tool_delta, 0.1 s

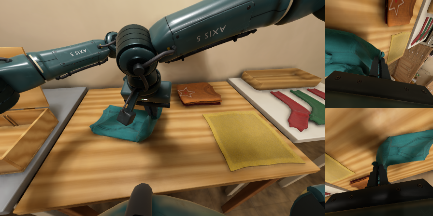R -30 254 285, 5 93 36, -99 0 14, 5. L -21 262 401, 63 77 -13, 76 -64 -10, 5. Base. Head -8 40. Camera 1188, 0 64 76, 100 0 0

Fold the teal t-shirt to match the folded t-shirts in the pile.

R497527495499500500502 L500485478502500500495 B500500500 E500501
